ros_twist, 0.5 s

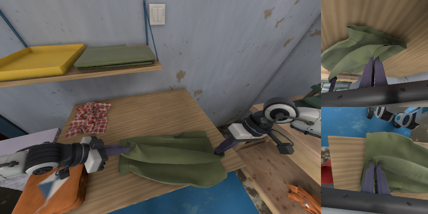R 340 -286 916, 3 27 -96, -10 96 27, 5. L 393 123 906, 37 -62 -69, 78 61 -13, 4. Base. Head -6 43. Camera 153 -8 1374, 73 -7 -68, -10 -100 0

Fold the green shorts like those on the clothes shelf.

right_twist: {linear: {x: 0.081, y: 0.009, z: 0.079}, angular: {x: -0.01, y: -0.12, z: -0.02}}
right_gripper: {position: 0.006}
left_twist: {linear: {x: 0.042, y: 0.005, z: 0.044}, angular: {x: -0.04, y: 0.07, z: 0.17}}
left_gripper: {position: 0.005}
cmd_vel: {linear: {x: 0.000, y: 0.000}, angular: {z: 0.000}}
head: {pan: 0.00, tilt: 0.00}
